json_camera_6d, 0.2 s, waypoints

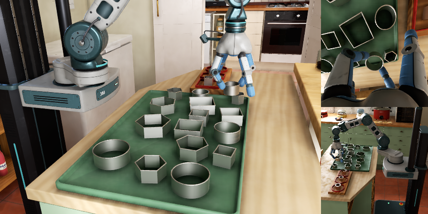R 225 -76 929, 4 93 38, 96 -14 25, 45, tips 0 -33 157, 108 0 151, 0 32 157, -107 0 151. Base. Camera 383, -3 -93 -38
{"arm": {"position": [0.225, -0.076, 0.929], "rotation": [-0.286, -0.353, 0.891, 0.958, -0.139, 0.252], "gripper": 0.045, "thumb": [0.000, -0.033, 0.157], "index": [0.108, 0.000, 0.151], "middle": [0.000, 0.032, 0.157], "ring": [-0.107, 0.000, 0.151]}, "base": [0.000, 0.000, 0.000]}

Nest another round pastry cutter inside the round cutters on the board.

{"arm": {"position": [0.229, -0.102, 0.973], "rotation": [-0.295, -0.351, 0.889, 0.955, -0.143, 0.261], "gripper": 0.031, "thumb": [0.000, -0.026, 0.154], "index": [0.104, 0.000, 0.153], "middle": [0.000, 0.021, 0.153], "ring": [-0.103, 0.000, 0.153]}, "base": [0.000, 0.000, 0.000]}
